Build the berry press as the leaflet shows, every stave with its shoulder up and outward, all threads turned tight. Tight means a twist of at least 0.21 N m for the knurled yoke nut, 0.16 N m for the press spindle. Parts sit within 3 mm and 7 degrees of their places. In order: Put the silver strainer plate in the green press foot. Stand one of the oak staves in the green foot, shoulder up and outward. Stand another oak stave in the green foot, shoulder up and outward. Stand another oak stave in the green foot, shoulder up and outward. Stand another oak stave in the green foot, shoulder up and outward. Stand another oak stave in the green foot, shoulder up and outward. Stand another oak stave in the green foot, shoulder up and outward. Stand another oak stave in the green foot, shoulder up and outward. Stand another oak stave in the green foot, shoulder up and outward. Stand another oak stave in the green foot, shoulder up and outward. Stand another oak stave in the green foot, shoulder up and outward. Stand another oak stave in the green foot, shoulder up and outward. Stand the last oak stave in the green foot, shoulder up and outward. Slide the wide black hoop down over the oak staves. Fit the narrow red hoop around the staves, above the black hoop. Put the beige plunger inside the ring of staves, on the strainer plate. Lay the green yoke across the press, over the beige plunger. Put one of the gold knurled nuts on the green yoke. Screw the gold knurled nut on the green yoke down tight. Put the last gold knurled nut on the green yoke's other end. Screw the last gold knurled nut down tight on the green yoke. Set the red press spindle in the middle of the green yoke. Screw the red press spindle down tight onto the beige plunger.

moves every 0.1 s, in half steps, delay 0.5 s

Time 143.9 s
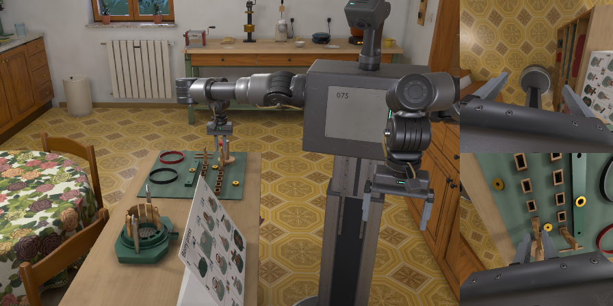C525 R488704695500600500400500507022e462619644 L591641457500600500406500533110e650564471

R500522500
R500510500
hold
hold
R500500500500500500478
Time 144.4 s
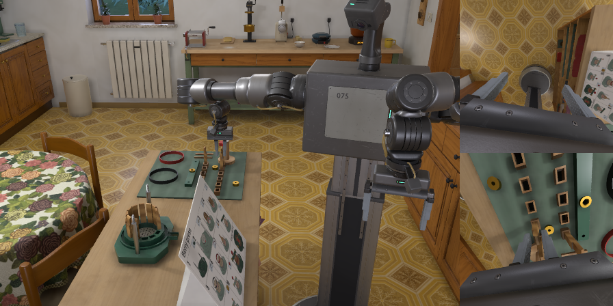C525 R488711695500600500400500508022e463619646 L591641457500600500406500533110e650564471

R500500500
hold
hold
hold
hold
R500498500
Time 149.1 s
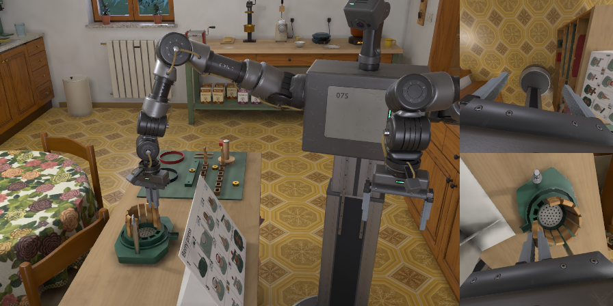C525 R435697563500600500405500531008e457570582 L591641457500600500406500533110e650564471

hold
hold
hold
R499502499
R498504494
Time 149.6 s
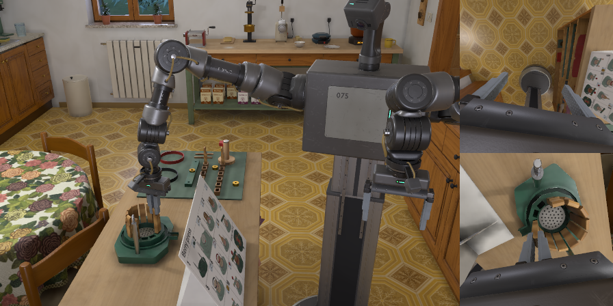C525 R435700563500600499405500531008e456573582 L591641457500600500406500533110e650564471

R499508496
R500510497
R500510497
R499510499
hold
hold
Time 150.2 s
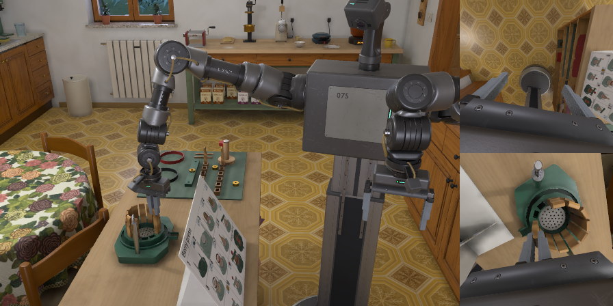C525 R435701563500600500405500531008e456574581 L591641457500600500406500533110e650564471

hold
R500506497
R500514497e498512489
R500520497e498516489
R499520499500500500510e496516496
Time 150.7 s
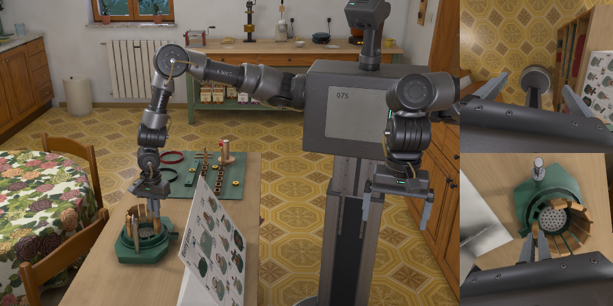C525 R435703563500600500405500531008e455576581 L591641457500600500406500533110e650564471

R499512499500500500509
R500506500
hold
R501498501
R501486501
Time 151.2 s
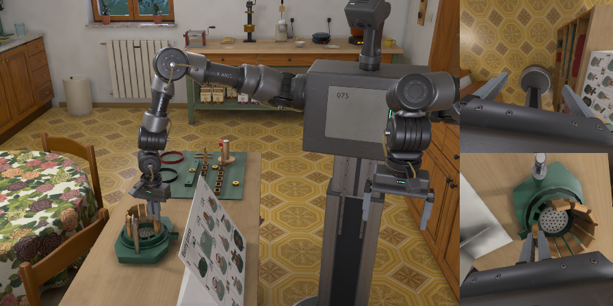C525 R435706562500600500405500531008e455578579 L591641457500600500406500533110e650564471

R501470501
R501444501
R504426510500500500505e522436518
R508426536500498500500e523432533
R516442566e521440548
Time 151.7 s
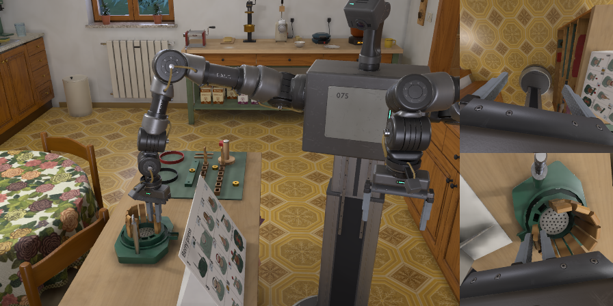C525 R435706562500600500405500531017e455578579 L591641457500600500406500533110e650564471

R523468589500496500500e513460558
R525490604500496500500e508476560
R523500608501496499500e505486557
R523502608501494499500e505490554
R525502606501494499500e505492551
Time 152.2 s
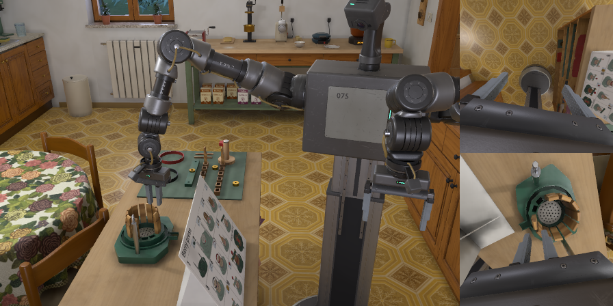C525 R436691567500600500405500530022e459566584 L591641456500600500406500533110e650564471

R527502607500496500500e505494549
R526504608500496500500e506498546
R526506608500494500500e503504543
R523506608500494500500
R523506608501496501500
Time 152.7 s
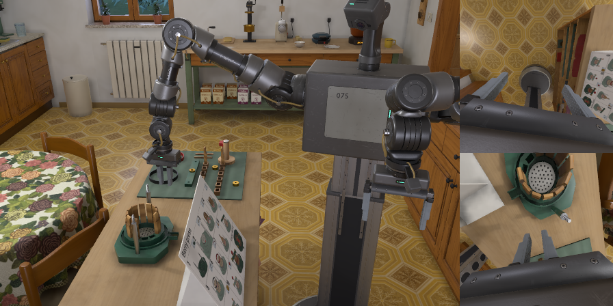C525 R443689597500600500403500525022e462558602 L591641457500600500406500533110e650564471

R525508606501496501500
R525506606500496500500
R526506608501494499500
R526506608501494499500
R525506606500496500500e494538535
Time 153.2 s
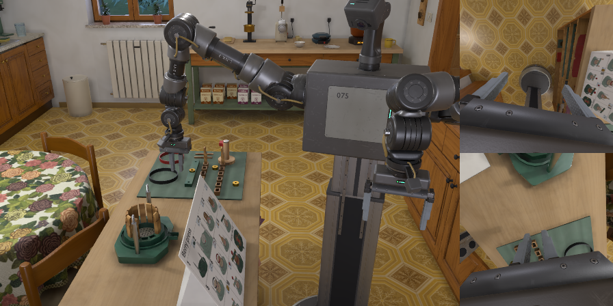C525 R450690626500600500402500521022e463559615 L591641457500600500406500533110e650564471

R524506609500496500500
R525506606500496500500
R525506604501494501500
R521506591
R518504578500496500500
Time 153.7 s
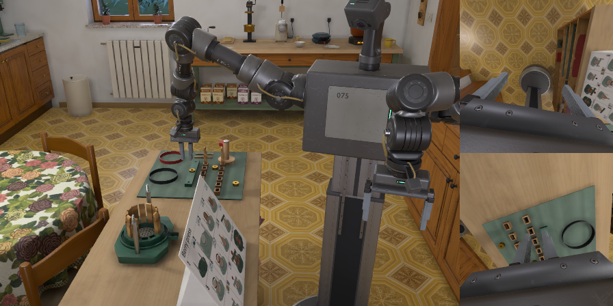C525 R456692655500600500401500517022e462567625 L591641457500600500406500533110e650564471

R514504567e480580507
R509504556501496501500e468616488
R510504545e475618487
R513504539
R512502538500500500500
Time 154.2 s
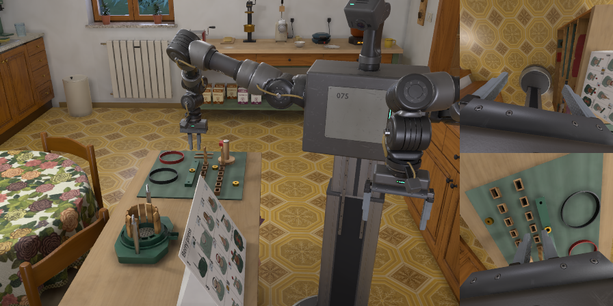C525 R462693680500600500401500512022e461579636 L591641457500600500406500533110e650564471

R510502539
R512502538
R511506533500498500500e515534529
R507508532e517516531
R507506532e517508531
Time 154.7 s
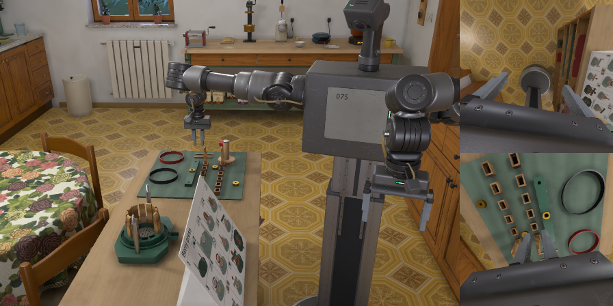C525 R465694692500600500401500510022e457606636 L591641457500600500406500533110e650564471

R509508532e518510532
R508506533500498503500e519508531
R508510530e520510528
R505522527e520514528
R504536523
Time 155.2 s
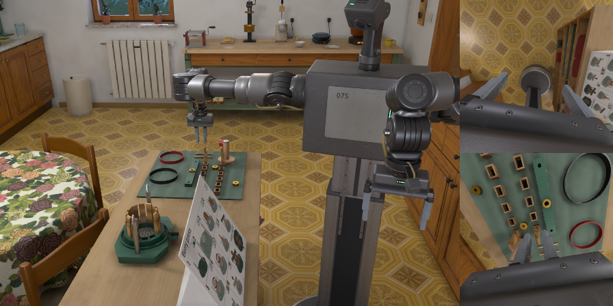C525 R467696700501600500400501509022e460614642 L591641457500600500406500533110e650564471

R505532514
R501522504
R500512500
hold
hold
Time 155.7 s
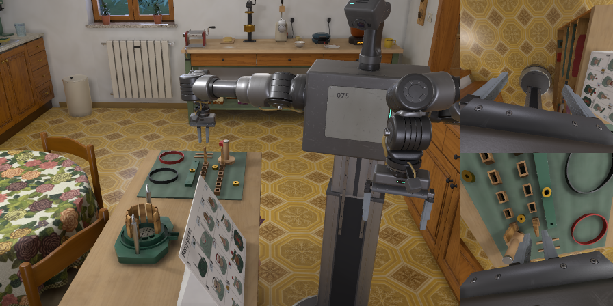C525 R469701709500600500400500508022e466618651 L591641457500600500406500533110e650564471

R500500500
hold
hold
R500500500500498500500
R501506501
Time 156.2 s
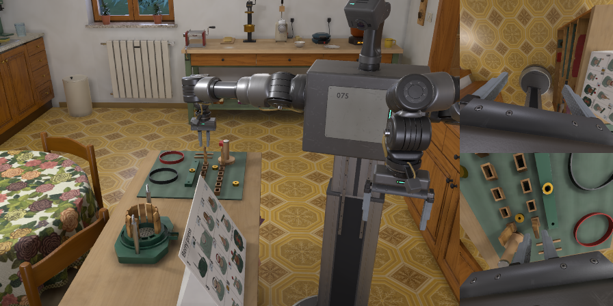C525 R469704709500600500400500508022e467619652 L591641457500600500406500533110e650564471

R501516501500498500500
R501528501500498500500
R500536500
R500532500
R500522500
R500510500
hold
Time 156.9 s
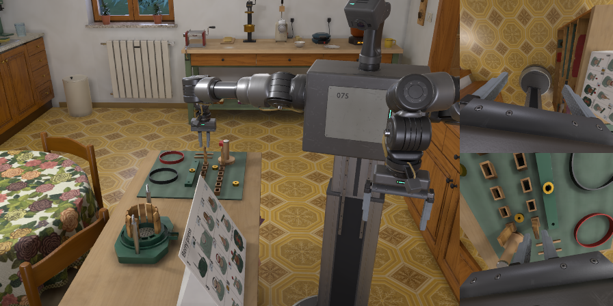C525 R469706710500600500400500507022e468621653 L591641457500600500406500533110e650564471

hold
R500500500500500500478
hold
hold
hold
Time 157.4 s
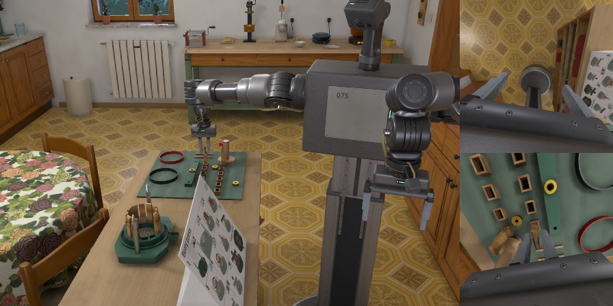C525 R469713710500600500400500507022e469623653 L591641457500600500406500533110e650564471

R500496500
R500486500
R500470500
R500446497
R498428489
R492428461500506500500
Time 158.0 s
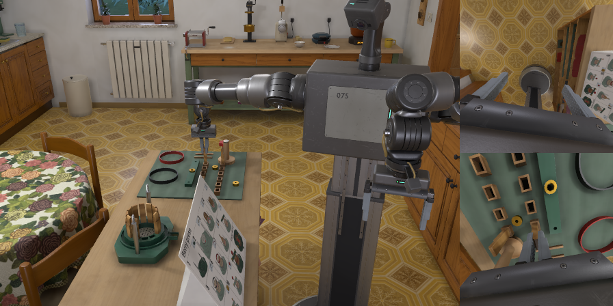C525 R469713709500600500400500507008e469623653 L591641457500600500406500533110e650564471

R484440431500510500500
R476458406499514499500
R474472395499514499500
R473478391499516499500e463418404
R476478391499516499500e474412411
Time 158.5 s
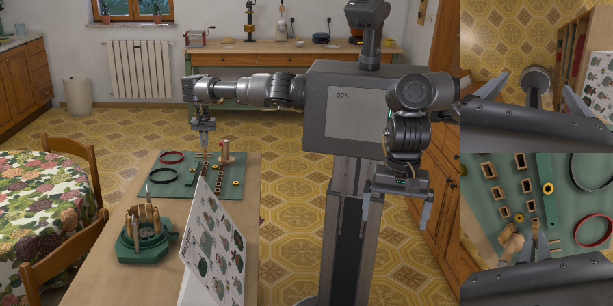C525 R469702709499600500400499507008e466618651 L591641457500600500406500533110e650564471

R477476392499516499500e484414413
R477476392500516497500e491422412
R476478391499516499500e498430413
R474476392499516499500e503436409
R474478392500516500500
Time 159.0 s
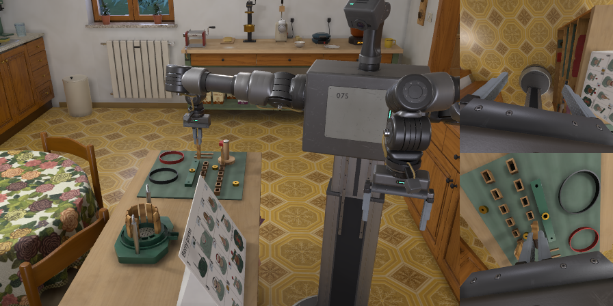C525 R463691685499600500402499518008e454601629 L591641457500600500406500533110e650564471

R474478395500516500500
R474478392499516499500
R475476394499516499500e529440427
R475476394500514500500e533442428
R474476395500514500500e533454426
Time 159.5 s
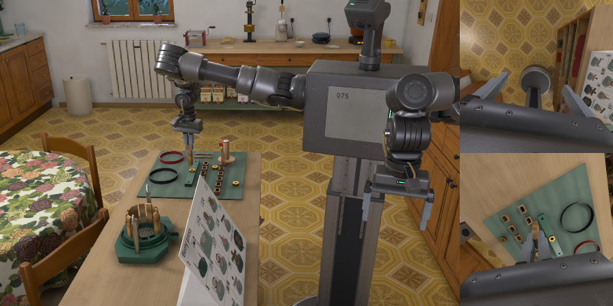C525 R455685654500600500406500534008e453578601 L591641457500600500406500533110e650564471

R474478392500516500500e537454436
R474478392499516499500e540452449
R474476392499516499500e541450461
R475476396500514500500e539448481
R474476395499514501500e537446502
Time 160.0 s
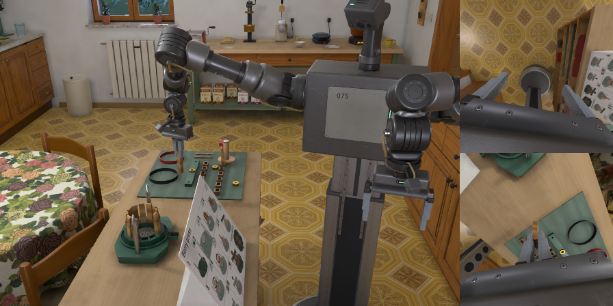C525 R448679625500600500412500547008e460564581 L591641457500600500406500533110e650564471

R474478395500516500500e529454515
R475478394500516500500e522466518
R474478392500516500500e513478521
R473480393500514500500e503490521
R472484396500514500500e492504518
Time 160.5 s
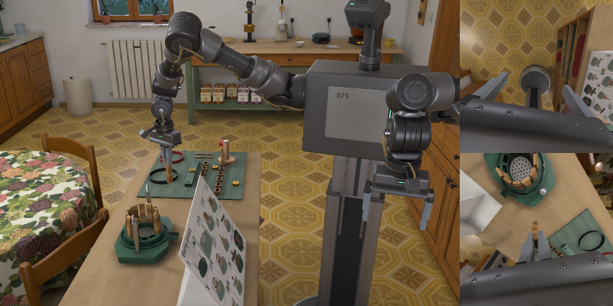C525 R442673600500600500419500559008e469553572 L591641457500600500406500533110e650564471

R478506415499512501500e477522513
R487536440499510501500e464542511
R492568470e451562520
R498588491e444578528
R499596501e449580515
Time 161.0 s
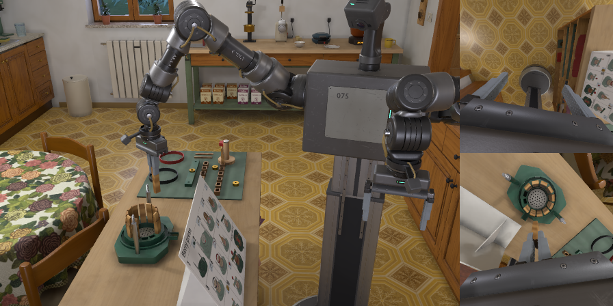C525 R434667568500600500429500570008e473546578 L591641457500600500406500533110e650564471

R500594503e462574493
R501578501
R501558499
R501538499
R501524501
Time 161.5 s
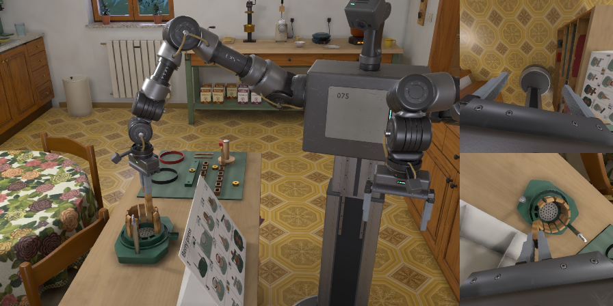C525 R432682557500600500433500574008e461562582 L591641457500600500406500533110e650564471

R501512501
R501506501
hold
hold
hold
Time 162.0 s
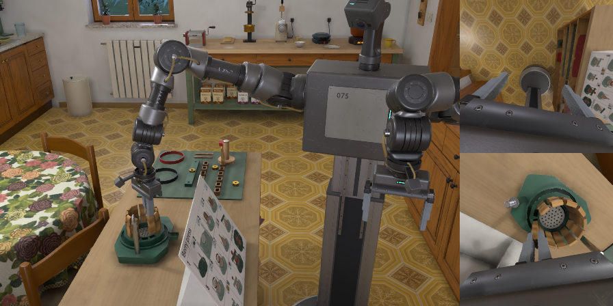C525 R432699557500600500433500574008e456574579 L591641457500600500406500533110e650564471

hold
R500502500
R501506499
R501508499
R500508500
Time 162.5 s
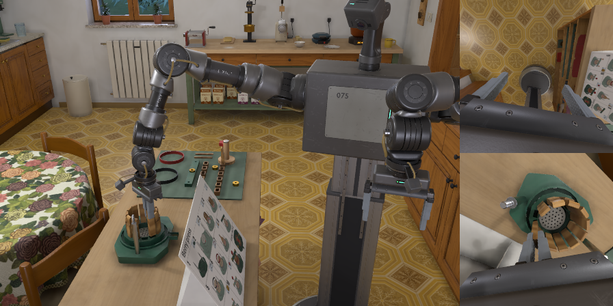C525 R432700558500600500433500574008e456575579 L591641457500600500406500533110e650564471

R500508500
R500508500
hold
hold
hold
R500506500
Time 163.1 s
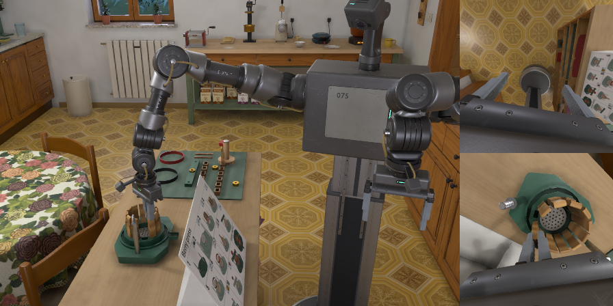C525 R432702557500600500433500574008e455577579 L591641457500600500406500533110e650564471

R500514500
R500520500e493520507
R500518500500500500510e492520512
R501510501500500500509e495512507
Re499504501
